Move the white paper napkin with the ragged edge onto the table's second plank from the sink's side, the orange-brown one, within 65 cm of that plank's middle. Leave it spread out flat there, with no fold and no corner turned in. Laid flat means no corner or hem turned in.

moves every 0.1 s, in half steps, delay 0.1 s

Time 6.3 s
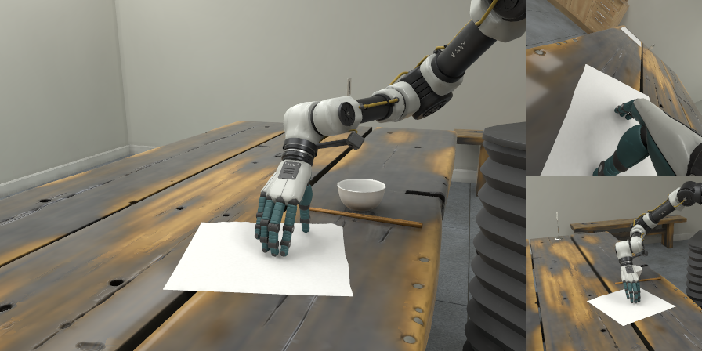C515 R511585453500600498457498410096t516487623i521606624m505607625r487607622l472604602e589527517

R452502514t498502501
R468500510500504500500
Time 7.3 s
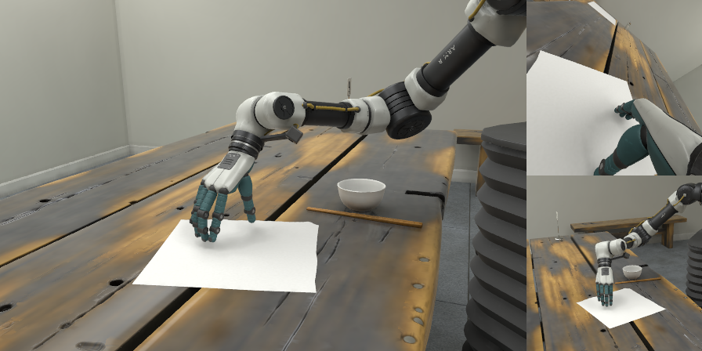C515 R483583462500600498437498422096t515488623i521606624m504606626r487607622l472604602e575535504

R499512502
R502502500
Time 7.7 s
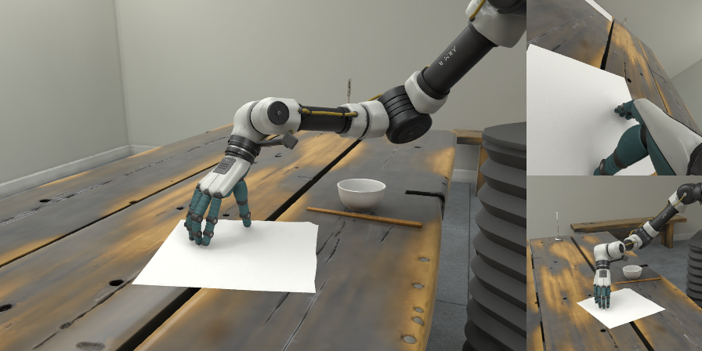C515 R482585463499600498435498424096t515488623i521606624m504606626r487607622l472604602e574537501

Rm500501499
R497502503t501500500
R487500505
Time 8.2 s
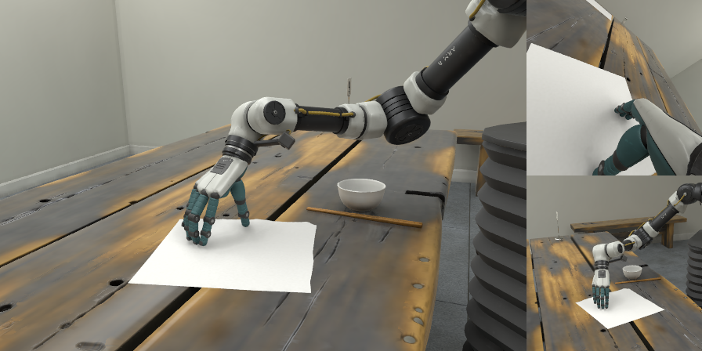C515 R480585464499600499435498424096t516487623i521606624m504606625r487607622l472604602e573537500

R437500530500512500500
R426498535500516500500t498501500
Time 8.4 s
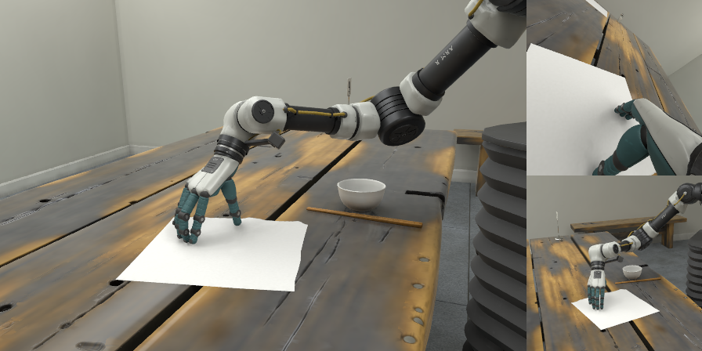C515 R474585466499600498433498426096t516487623i521606624m504606625r487607622l472604602e570537498

R421498540502518501500m499501501
R422500542502520501500
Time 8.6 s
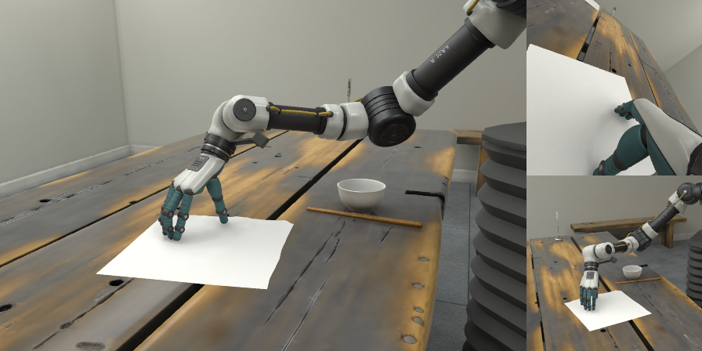C515 R467585470499600498428498430096t516487623i521606624m504606625r487607622l472604602e564537493

R426498541500520502500t499501500
R435498537500518500500
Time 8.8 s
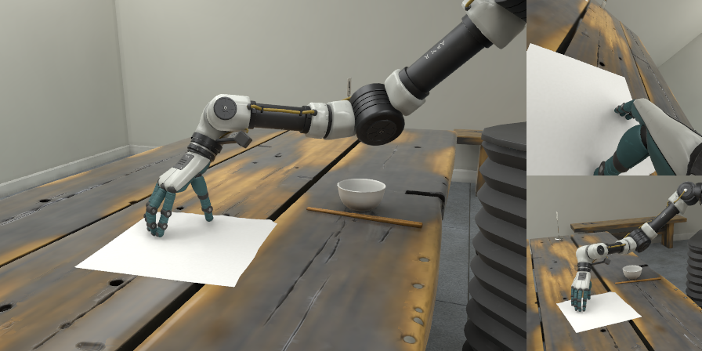C515 R458585474499600499424498435096t515488623i521606624m504608625r487607622l472604602e557535488

R448498530502514500500m499499500
R460498520502510500500
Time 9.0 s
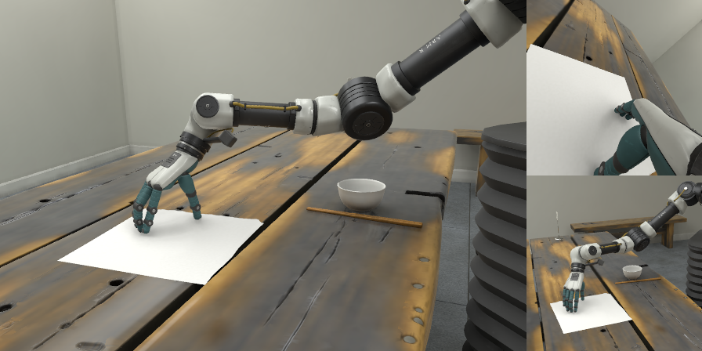C515 R452585478499600498420498440096t515488623i521606624m504607625r487607622l472604602e550531484

R473498515502508501500
R484498510m500499501
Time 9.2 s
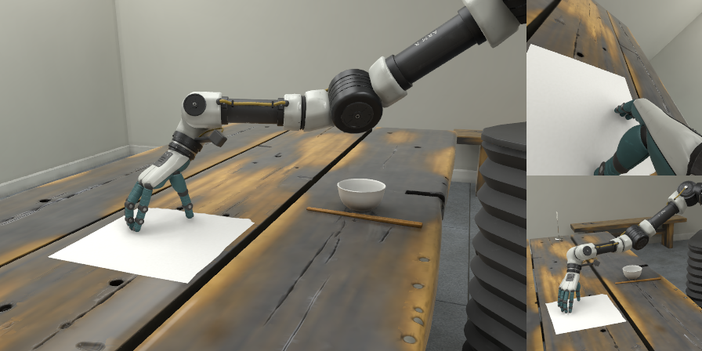C515 R448585480499600498418498442096t515488623i521606624m504607625r487607622l472604602e545527480

R493498506
R500498502502502500500
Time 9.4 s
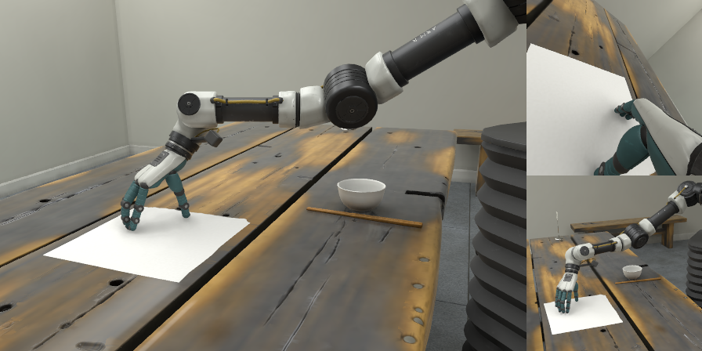C515 R446585481498600499418498443096t515488623i521606624m504607625r487607622l472604602e542524478

R504498499t500501500m499499500
Rt500502500m499498500
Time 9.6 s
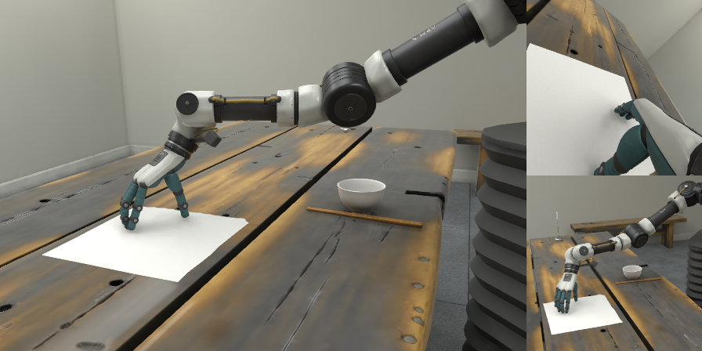C515 R446585481498600499417498444096t515488623i521606624m504607625r487607622l472604602e541523477

Rt501500500
hold
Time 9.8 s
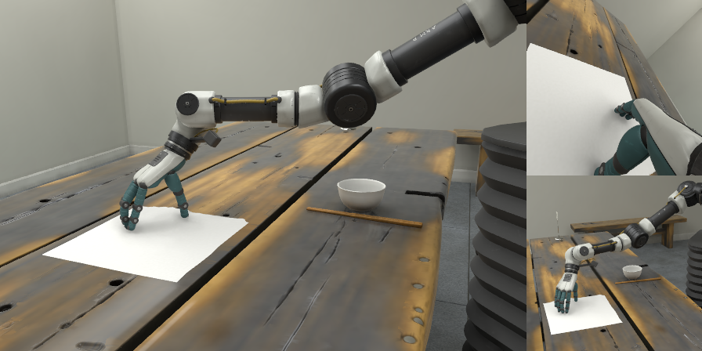C515 R446585481498600499417498444096t515488623i521606624m504607625r487607622l472604602e542524477

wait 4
Rt500501500
hold
Rt500501500
Rt500503500
hold
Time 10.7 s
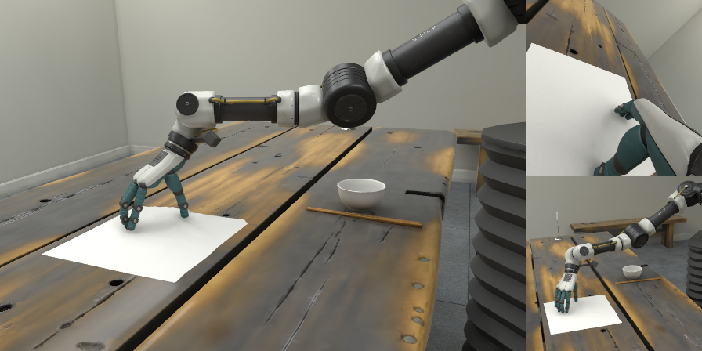C515 R446585481498600499417498444096t515489623i521606624m504607625r487607622l472604602e542524477

Rm500498501
R506488500t500500501
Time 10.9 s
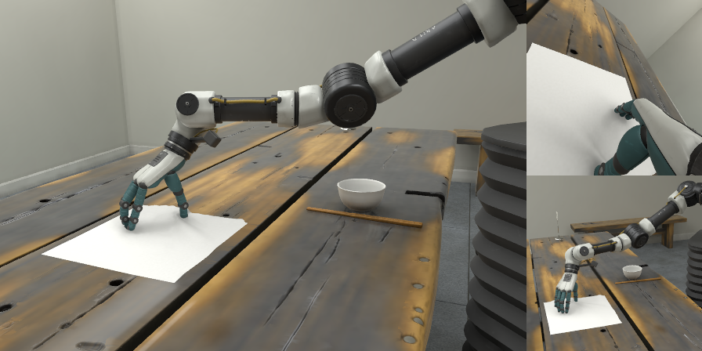C515 R446585481498600499417498444096t515491623i521606624m504607625r487607622l472604602e542524477

R506470500t500497501
R510442500500500500500t500497500
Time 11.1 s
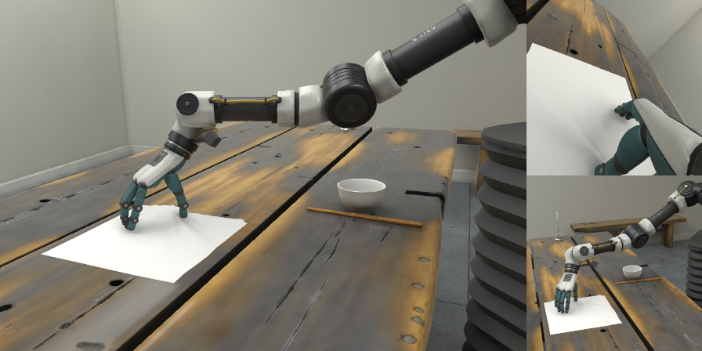C515 R446585481499600499417498444096t515491623i521606624m504606626r487607622l472604602e542524478

R521414495m500501500
R540404494t500499500m500502499
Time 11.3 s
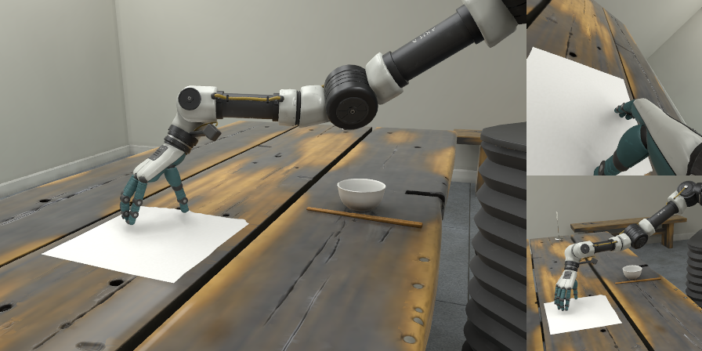C515 R446580481499600499417499444096t515489623i521606624m504605626r487607622l472604602e544525480

R558408492t500499500
R564426490
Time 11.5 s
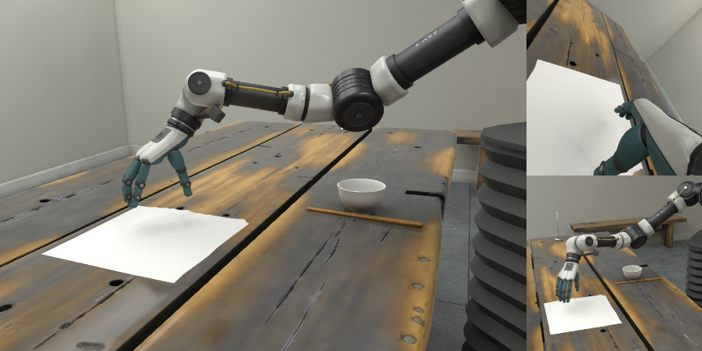C515 R449571480498600499417498444096t515488623i521606624m504606626r487607622l472604602e548527486

R559444489
R541464492
